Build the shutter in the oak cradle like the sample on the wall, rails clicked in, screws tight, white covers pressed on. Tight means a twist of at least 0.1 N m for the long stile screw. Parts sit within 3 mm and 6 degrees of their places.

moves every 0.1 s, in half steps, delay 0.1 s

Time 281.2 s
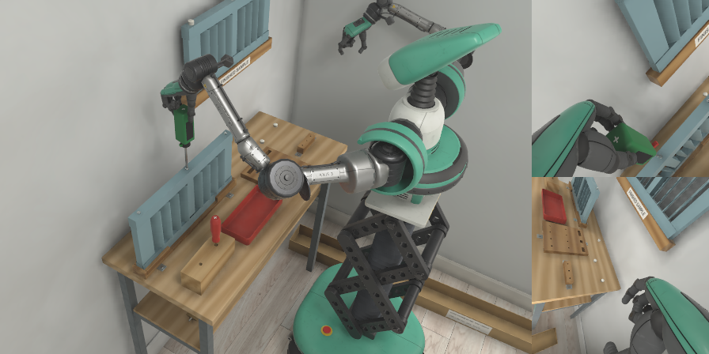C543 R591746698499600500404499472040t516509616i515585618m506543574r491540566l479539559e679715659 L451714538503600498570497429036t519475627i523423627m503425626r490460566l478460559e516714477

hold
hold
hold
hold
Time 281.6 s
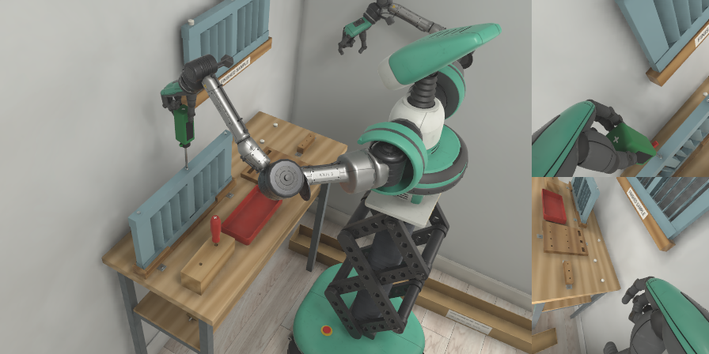C543 R591746698499600500404499472040t516509616i515585618m506543574r491540566l479539559e679715659 L451714538503600498570497429036t519475627i523423627m503425626r490460566l478460559e516714476

hold
hold
hold
L498512499
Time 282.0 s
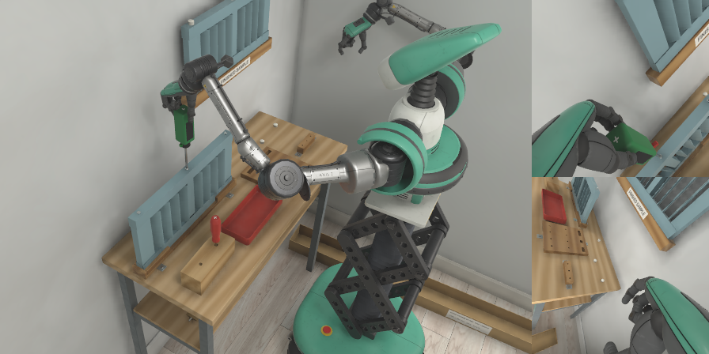C543 R591746698499600500404499472040t516509616i515585618m506543574r491540566l479539559e679715659 L451714538503600498570497429036t519475627i523423627m503425626r490460566l478460559e516714476

hold
hold
hold
hold
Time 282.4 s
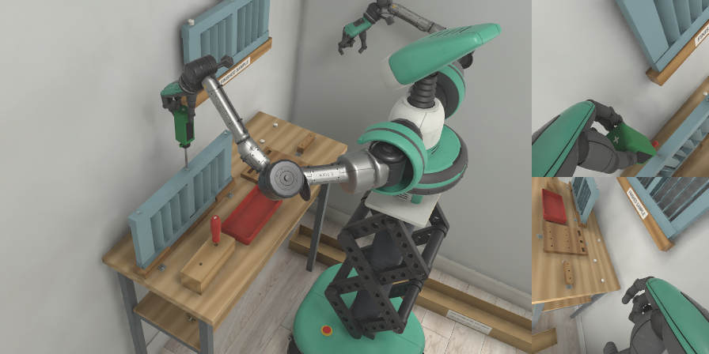C543 R591746698499600500404499472040t516509616i515585618m506543574r491540566l479539559e679715659 L451714538503600498570497429036t519475627i523423627m503425626r490460566l478460559e516714476

hold
hold
hold
hold
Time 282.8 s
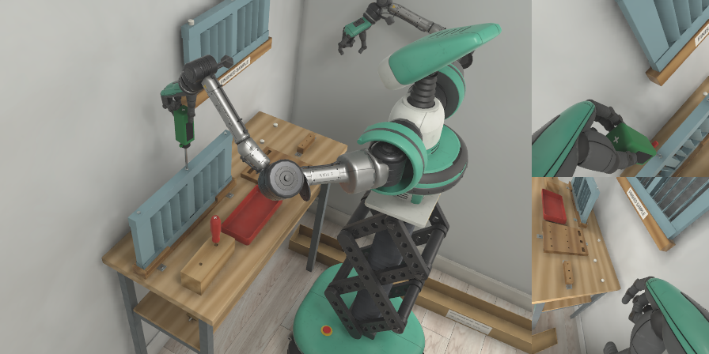C543 R591746698499600500404499472040t516509616i515585618m506543574r491540566l479539559e679715659 L451714538503600498570497429036t519475627i523423627m503425626r490460566l478460559e516715476

hold
hold
hold
hold
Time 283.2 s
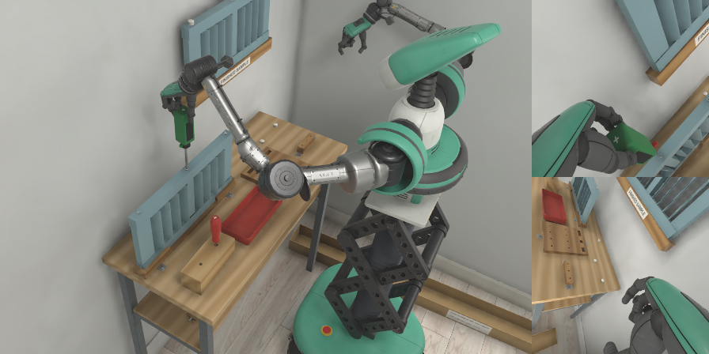C543 R591746698499600500404499472040t516509616i515585618m506543574r491540566l479539559e679715659 L451715538503600498570497429036t519475627i523423627m503425626r490460566l478460559e516715476

L498510500
hold
hold
L498510500
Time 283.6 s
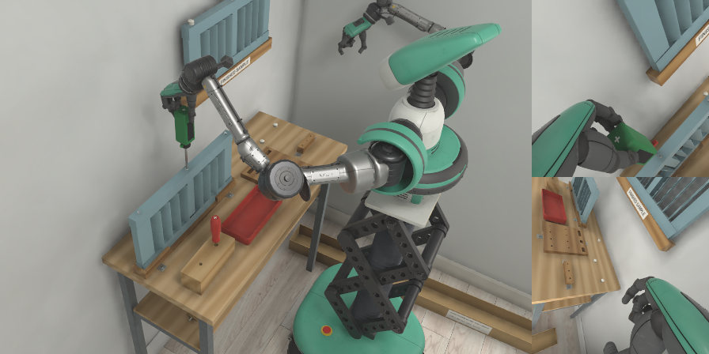C543 R591746697499600500404499472040t516509616i515585618m506543574r491540566l479539559e679715659 L451715537503600498571497430035t523475627i522423627m503427626r490460566l478460559e516715476

hold
hold
Lt489468490m501511496
Lt485469491m501509497
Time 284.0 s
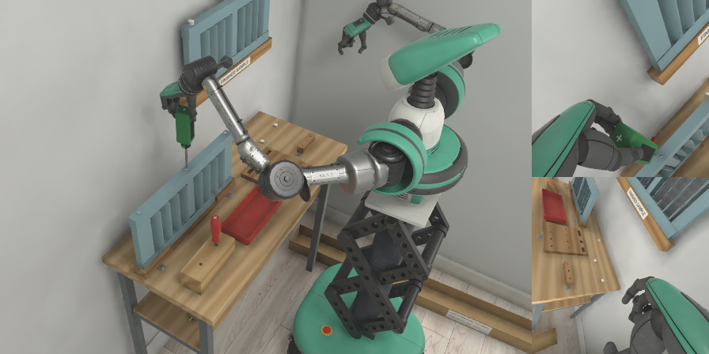C543 R591746697499600500404499472040t516509616i515585618m506543574r491540566l479539559e679715659 L450715537503600498572497430031t533473626i520422627m503431625r490460566l478460559e516715476

Lt481472493i503517498m501507498
Lt480473493
L501508504500504498500t479473493i503516498m502507498
hold
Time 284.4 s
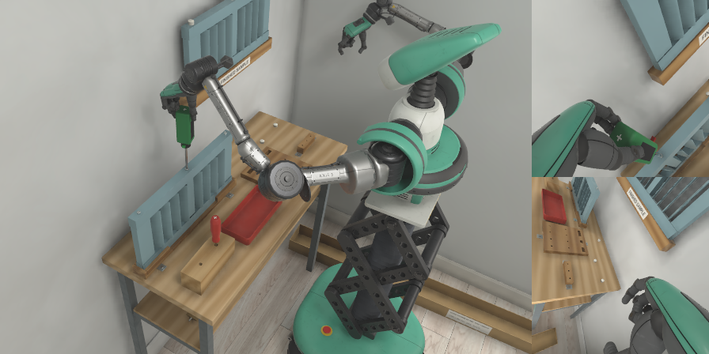C543 R591746697499600500404499472040t516509616i515585618m506543574r491540566l479539559e679715659 L451715537502600498572497431031t533472626i520421627m502431625r490460566l478460559e516715476

hold
L499504502
L500498502
L500498502
hold
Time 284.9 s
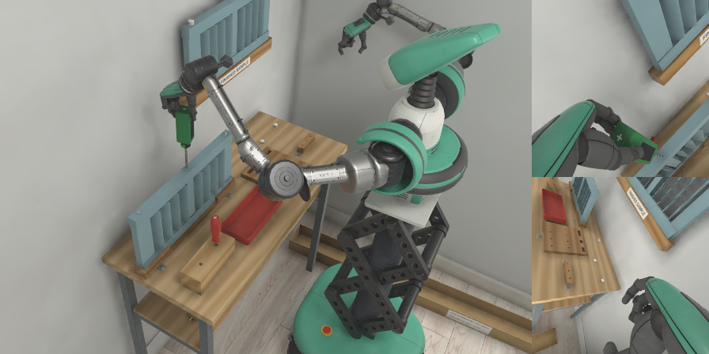C543 R591746697499600500404499472040t516509616i515585618m506543574r491540566l479539559e679715659 L450715537503600498573497431032t532473627i520421627m503430626r490460566l478460559e516714476

hold
hold
L502498501500492498500e503494495
L500498502500480498500
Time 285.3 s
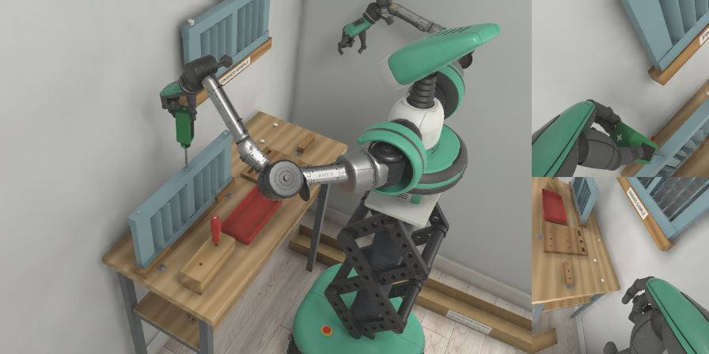C543 R591746697499600500404499472040t516509616i515585618m506543574r491540566l479539559e679715659 L450715537503600498573496432032t532473627i520421627m503430626r490460566l478460559e516714476

L500498500500474500500
L500498500500472500500
L500498498500472500500
L500498498500474500500
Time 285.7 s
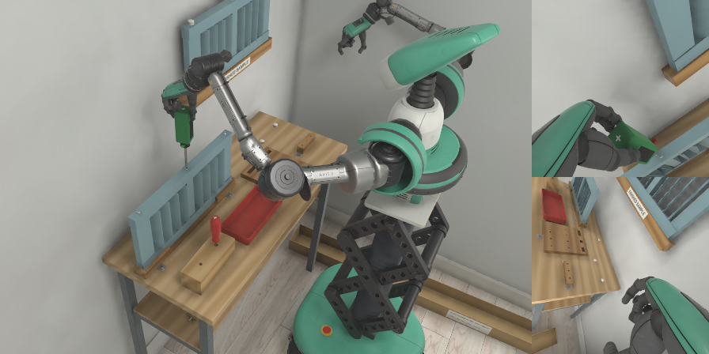C543 R591746698499600500404499472040t516509616i515585618m506543574r491540566l479539559e679715659 L450714538503600498586496449035t525474627i522421627m503427627r490460566l478460559e516714475

L500498498500476500500
L500496500500476500500t491472492
L500494500500482500500t494471492m501514496
L502492500500490500500t496471492i500516498
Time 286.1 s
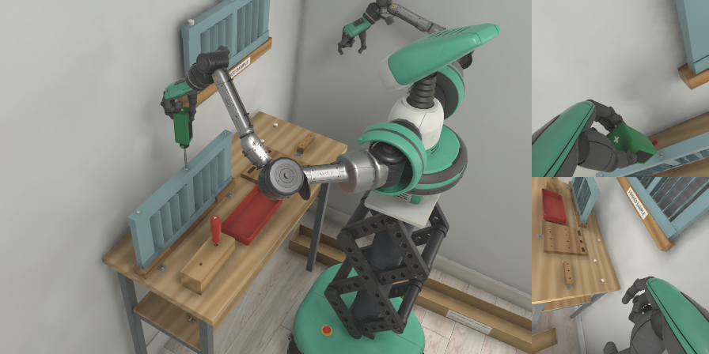C543 R591746698499600500404499472040t516509616i515585618m506543574r491540566l479539559e679715659 L450714538504600499594496466036t518474628i523422627m503424627r490460566l478460559e516713476

L502486500500494500500t498470492
L502482500500496500500t500470492i499516498
Li499516497
hold
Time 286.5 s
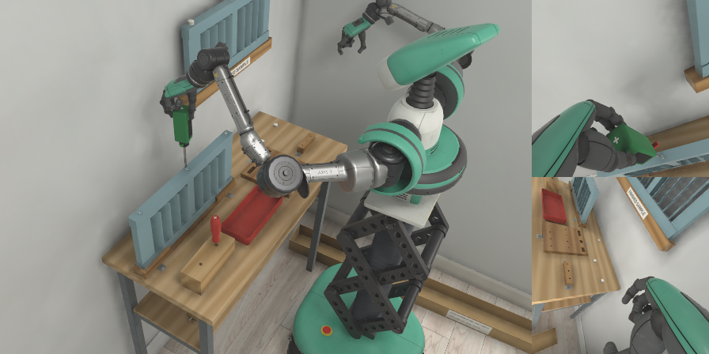C543 R590746697499600500404499472040t516509616i515585618m506543574r491540566l479539559e679715659 L450712538504600499595496470036t516475628i524423627m504424627r490460566l478460559e516712477

L502498500500500500500
hold
L500496500
L503482505500504500500
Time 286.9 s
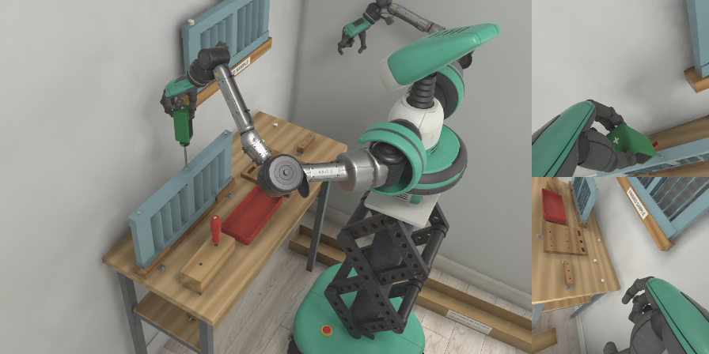C543 R590746698499600500404499472040t516509616i515585618m506543574r491540566l479539559e679715659 L450712538504600499595496470036t516475628i524424627m504424627r490460566l478460559e516712478

L512466516500510500500
L526452539500520500500
L536448559500530500500
L545450576500536502500
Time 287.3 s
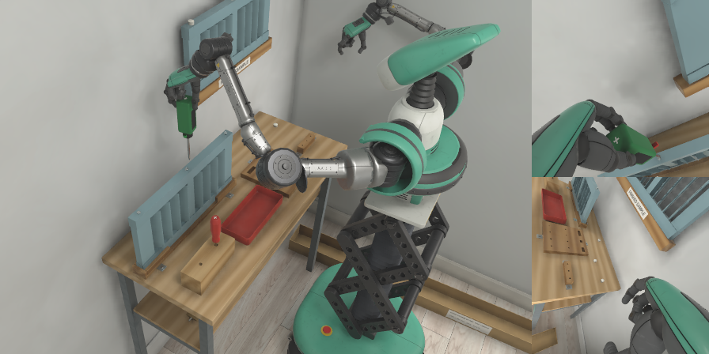C543 R590746697499600500404499472040t516509616i515585618m506543574r491540566l479539559e679715659 L454705543504600498592496461036t516475628i524424627m504424627r490460566l478460559e515709481

L546458582500538502500
Re500502500 L548472583500538500500e496480544
L548484581502538500500e497486540
L548498583502538500500e496496542
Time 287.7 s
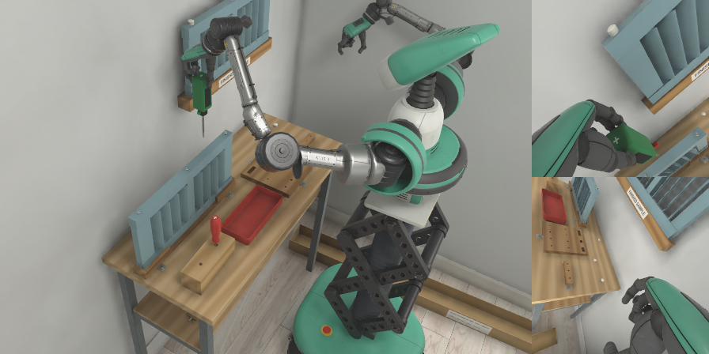C543 R591746698499600500404499472040t516509616i515585618m506543574r491540566l479539559e679716659 L463698560503600497578496437036t516475628i524424627m504424627r490460566l478460559e514705491

L549512585502536500500e494506545
L547526586500536500500e497514538
L543538578500534500500e497522531
L531530554502524500500
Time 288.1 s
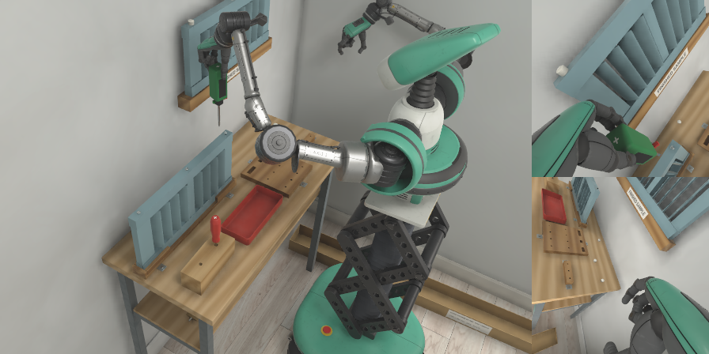C543 R591746698499600500404499472040t516509616i515585618m506543574r491540566l479539559e679715659 L473702577503600497559496419036t516475628i524424627m504424627r490460566l478460559e513706499

L519520528502514500500
L506514509500508500500
L502510501
hold
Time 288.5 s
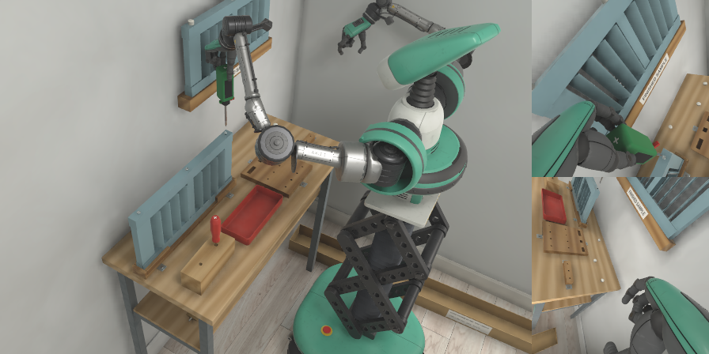C543 R590746698499600500404499472040t516509616i515585618m506543574r491540566l479539559e679715659 L476707583503600497550496413036t516475628i524424627m504424627r490460566l478460559e513709503

L501500498
hold
hold
hold
L502502500
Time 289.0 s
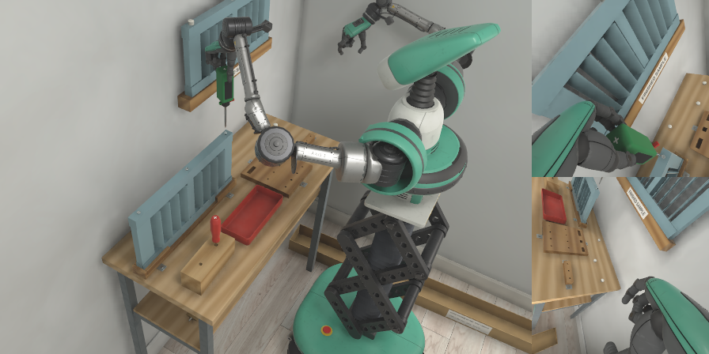C543 R591746698499600500404499472040t516509616i515585618m506543574r491540566l479539559e679715659 L477708583503600497550496413036t516475628i524424627m504424627r490460566l478460559e512710502

L504508501
L504512501
L504510499499500502500
L502508500
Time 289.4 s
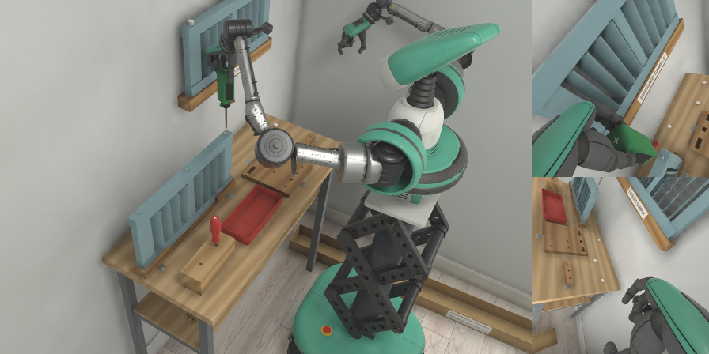C543 R591746698499600500404499472040t516509616i515585618m506543574r491540566l479539559e679715659 L477710583503600497550496413036t516475628i524424627m504424627r490460566l478460559e512711501

L502506500
L500506500
L500506500
L502508500
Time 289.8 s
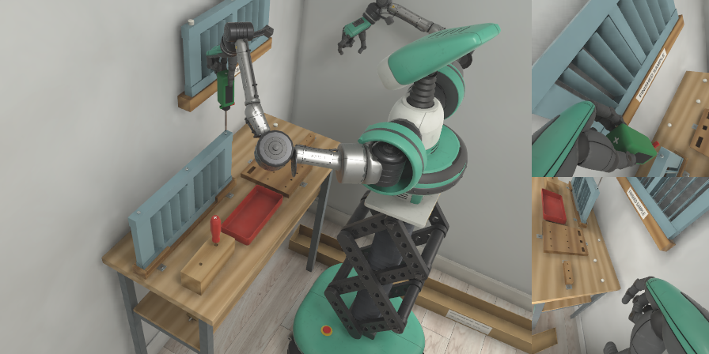C543 R591746698499600500404499472040t516509616i515585618m506543574r491540566l479539559e679715659 L477712583502600496550496413036t516475628i524424627m504424627r490460566l478460559e512712501

L501508498
L501506498
L500510500
hold
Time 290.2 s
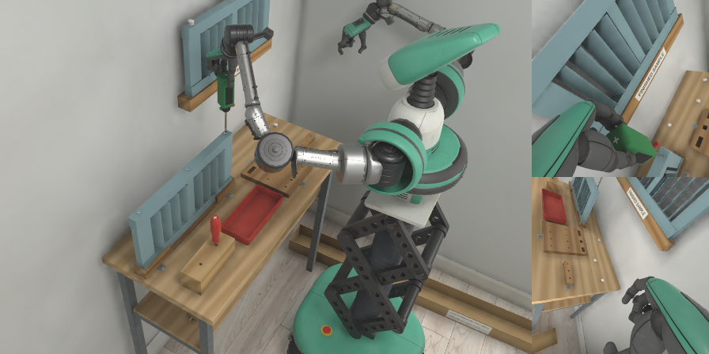C543 R591746697499600500404499472040t516509616i515585618m506543574r491540566l479539559e679715659 L477713583501600497550496413036t516475628i524424627m504424627r490460566l478460559e512713500

hold
hold
hold
hold
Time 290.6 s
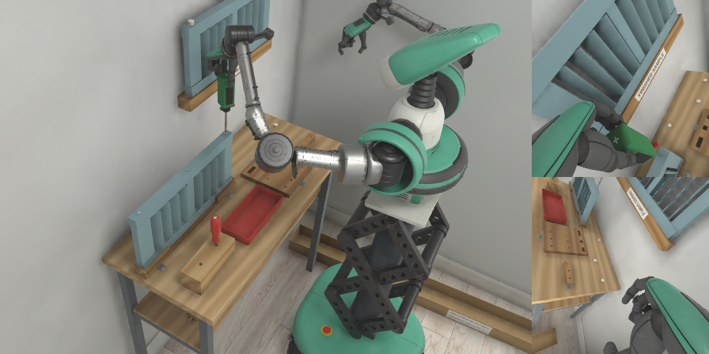C543 R591746697499600500404499472040t516509616i515585618m506543574r491540566l479539559e679715659 L478713583501600497550497413036t516475628i524424627m504425627r490460566l478460559e512713500

L498510499
hold
hold
L498510500
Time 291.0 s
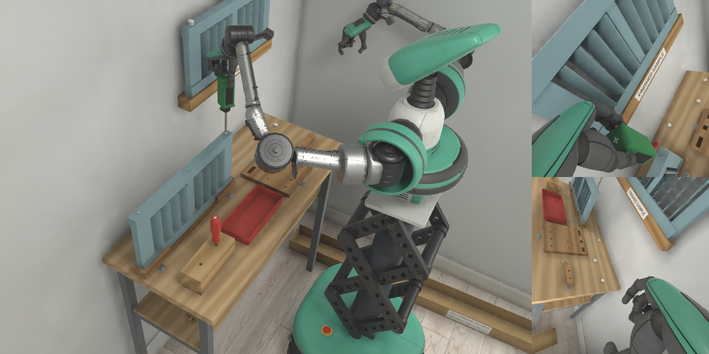C543 R591746697499600500404499472040t516509616i515585618m506543574r491540566l479539559e679715659 L478713583501600497550497413036t516475628i524424627m504425627r490460566l478460559e512713500

hold
hold
hold
L498510500
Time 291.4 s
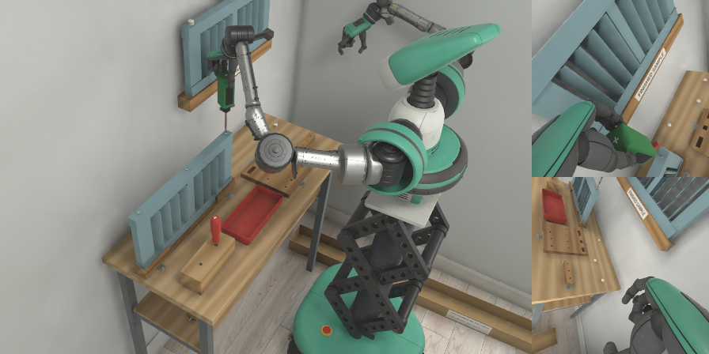C543 R591746697499600500404499472040t516509616i515585618m506543574r491540566l479539559e679715659 L478713583501600497550497413036t516475628i524424627m504425627r490460566l478460559e512713500

hold
hold
hold
L498510500500500498500
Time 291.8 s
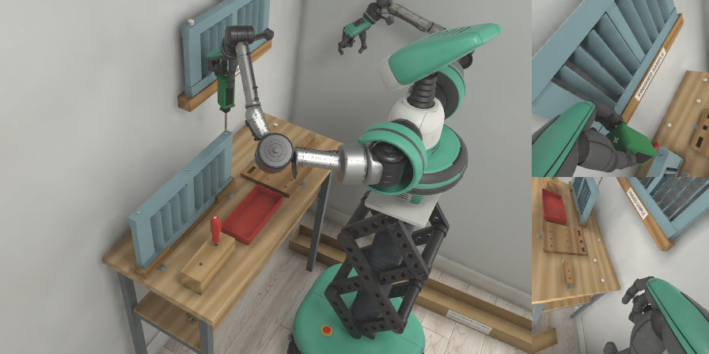C543 R591746697499600500404499472040t516509616i515585618m506543574r491540566l479539559e679715659 L478713583501600497550497413036t516475628i524424627m504425627r490460566l478460559e512713500

hold
hold
hold
hold
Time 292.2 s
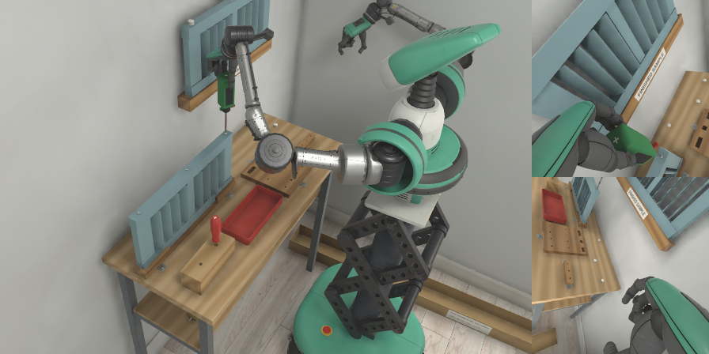C543 R591746697499600500404499472040t516509616i515585618m506543574r491540566l479539559e679715659 L478713583502600497550496413036t516475628i524424627m504425627r490460566l478460559e512713500

L498510499
hold
L498510500
hold
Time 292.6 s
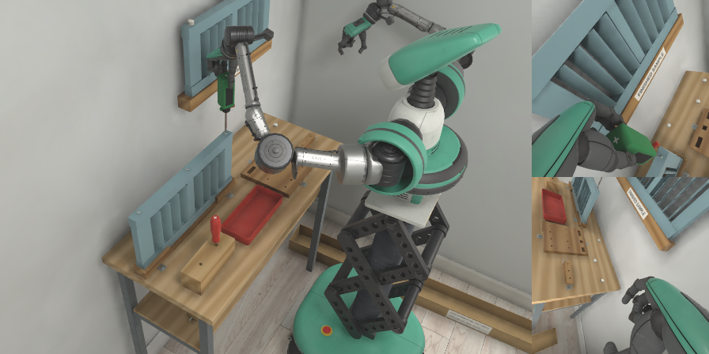C543 R591746697499600500404499472040t516509616i515585618m506543574r491540566l479539559e679715659 L478714583502600497550496413036t516475628i524424627m504425627r490460566l478460559e512713500

L498510500
hold
hold
hold
